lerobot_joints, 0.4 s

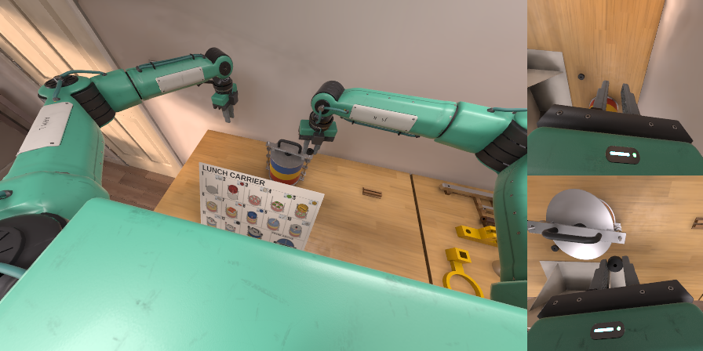R joints 88 23 -97 95 -93 82 -117, 580 -43 246, 0 1 -100, 16 -99 -1, 26. L joints 83 45 -88 84 85 -87 121, 672 303 255, 0 0 -100, 99 -13 0, 23. Torso joints 843. Base. Camera 125 17 740, 52 13 -84, 25 -97 0
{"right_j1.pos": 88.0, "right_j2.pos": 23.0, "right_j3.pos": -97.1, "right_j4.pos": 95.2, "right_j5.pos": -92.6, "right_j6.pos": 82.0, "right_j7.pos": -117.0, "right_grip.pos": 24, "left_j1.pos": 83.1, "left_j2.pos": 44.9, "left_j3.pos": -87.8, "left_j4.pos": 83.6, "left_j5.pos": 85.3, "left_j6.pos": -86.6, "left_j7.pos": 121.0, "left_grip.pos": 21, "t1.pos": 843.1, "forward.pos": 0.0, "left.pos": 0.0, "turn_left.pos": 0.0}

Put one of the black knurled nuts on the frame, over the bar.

{"right_j1.pos": 87.7, "right_j2.pos": 22.8, "right_j3.pos": -97.2, "right_j4.pos": 90.5, "right_j5.pos": -92.5, "right_j6.pos": 81.9, "right_j7.pos": -126.7, "right_grip.pos": 15, "left_j1.pos": 83.2, "left_j2.pos": 45.0, "left_j3.pos": -87.8, "left_j4.pos": 83.7, "left_j5.pos": 85.3, "left_j6.pos": -86.6, "left_j7.pos": 121.0, "left_grip.pos": 21, "t1.pos": 843.1, "forward.pos": 0.0, "left.pos": 0.1, "turn_left.pos": 0.0}
